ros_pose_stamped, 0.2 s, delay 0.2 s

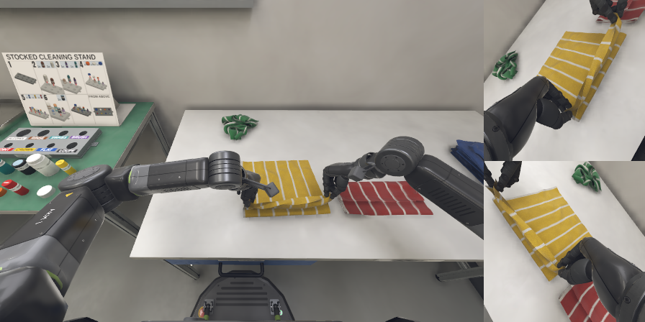R 375 -282 879, -28 0 -96, 85 46 -25, 0, tips 12 38 125, 21 50 126, 5 45 110, -12 50 118, -26 53 107. L 358 -28 868, -22 0 -98, -86 47 19, 0, tips 15 -30 124, 21 -45 124, 4 -46 125, -12 -47 121, -28 -49 109. Base. Head 0 47. Camera 93 -2 1373, 65 0 -76, 0 -100 0
right_pose: {position: {x: 0.3750, y: -0.2822, z: 0.8789}, orientation: {x: -0.513, y: -0.847, z: 0.073, w: 0.122}}
right_gripper: {position: 0.0000}
right_thumb: {thumb_x: 0.0123, thumb_y: 0.0379, thumb_z: 0.1246}
right_index: {index_x: 0.0211, index_y: 0.0500, index_z: 0.1256}
right_middle: {middle_x: 0.0047, middle_y: 0.0448, middle_z: 0.1100}
right_ring: {ring_x: -0.0120, ring_y: 0.0498, ring_z: 0.1182}
right_little: {little_x: -0.0258, little_y: 0.0530, little_z: 0.1068}
left_pose: {position: {x: 0.3580, y: -0.0279, z: 0.8684}, orientation: {x: 0.513, y: -0.851, z: -0.056, w: 0.094}}
left_gripper: {position: 0.0002}
left_thumb: {thumb_x: 0.0146, thumb_y: -0.0301, thumb_z: 0.1238}
left_index: {index_x: 0.0212, index_y: -0.0451, index_z: 0.1239}
left_middle: {middle_x: 0.0039, middle_y: -0.0456, middle_z: 0.1251}
left_ring: {ring_x: -0.0123, ring_y: -0.0470, ring_z: 0.1212}
left_little: {little_x: -0.0279, little_y: -0.0493, little_z: 0.1093}
base: {forward: 0.0000, left: 0.0000, turn_left: 0.000}
head: {pan: 0.000, tilt: 0.821}

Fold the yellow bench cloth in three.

right_pose: {position: {x: 0.3620, y: -0.2820, z: 0.8680}, orientation: {x: -0.512, y: -0.846, z: 0.076, w: 0.126}}
right_thumb: {thumb_x: 0.0163, thumb_y: 0.0483, thumb_z: 0.1216}
right_index: {index_x: 0.0209, index_y: 0.0422, index_z: 0.1232}
right_middle: {middle_x: 0.0056, middle_y: 0.0424, middle_z: 0.1088}
right_ring: {ring_x: -0.0120, ring_y: 0.0501, ring_z: 0.1183}
right_little: {little_x: -0.0257, little_y: 0.0529, little_z: 0.1068}
left_pose: {position: {x: 0.3499, y: -0.0276, z: 0.8597}, orientation: {x: 0.512, y: -0.851, z: -0.059, w: 0.098}}
left_gripper: {position: 0.0000}
left_thumb: {thumb_x: 0.0155, thumb_y: -0.0380, thumb_z: 0.1218}
left_index: {index_x: 0.0208, index_y: -0.0428, index_z: 0.1232}
left_middle: {middle_x: 0.0041, middle_y: -0.0441, middle_z: 0.1243}
left_little: {little_x: -0.0277, little_y: -0.0496, little_z: 0.1093}
base: {forward: 0.0000, left: 0.0001, turn_left: 0.000}
